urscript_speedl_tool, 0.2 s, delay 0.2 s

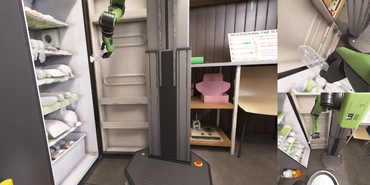R -234 -97 973, -77 34 54, 54 80 27, 0, tips 20 53 120, 20 68 125, 4 68 124, -12 71 121. Base. Camera 882, -1 19 98, 100 5 0

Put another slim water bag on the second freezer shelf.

speedl(in_tool([0.060, -0.083, 0.095, 0.30, -0.23, -0.83]), a=5)
rq_move(255)
set_thumb([0.000, 0.000, 0.000])
set_index([0.000, 0.000, 0.000])
set_middle([0.000, 0.000, 0.000])
set_ring([0.000, 0.000, 0.000])
set_base([0.000, 0.000, 0.00])
